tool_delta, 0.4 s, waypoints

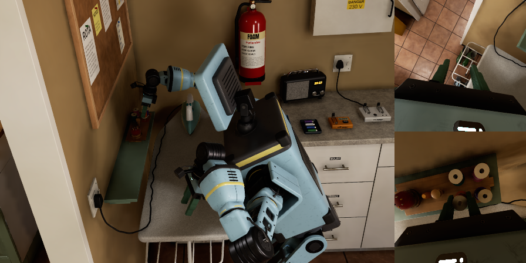R -339 1046 1904, -34 94 1, 1 -1 100, 28. L -89 931 1052, -41 90 -10, -25 0 97, 50. Base. Camera 2095, -3 52 85, 100 6 0

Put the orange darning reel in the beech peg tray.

R496500511500500500472 L500500500500500500500 B500500500
